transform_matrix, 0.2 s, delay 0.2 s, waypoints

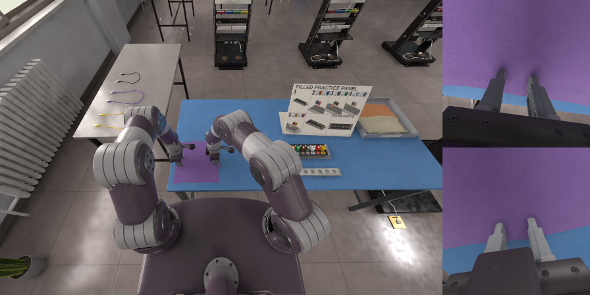R 437 33 14, 0 -1 -100, 100 0 0, 36. L 427 233 13, 0 1 -100, -100 0 0, 36. Base. Camera 9 1 849, 52 0 -85, 0 -100 0
right matrix: -0.002 1.000 -0.001 0.437 1.000 0.002 -0.009 0.033 -0.009 -0.001 -1.000 0.014; gripper: 0.036
left matrix: -0.002 -1.000 0.002 0.427 -1.000 0.002 0.009 0.233 -0.009 -0.002 -1.000 0.013; gripper: 0.036
base: 0.000 0.000 0.000

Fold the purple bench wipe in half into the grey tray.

right matrix: -0.004 1.000 -0.007 0.435 1.000 0.004 -0.008 0.032 -0.008 -0.007 -1.000 0.011; gripper: 0.030
left matrix: -0.003 -1.000 0.006 0.428 -1.000 0.003 0.004 0.234 -0.004 -0.006 -1.000 0.010; gripper: 0.030
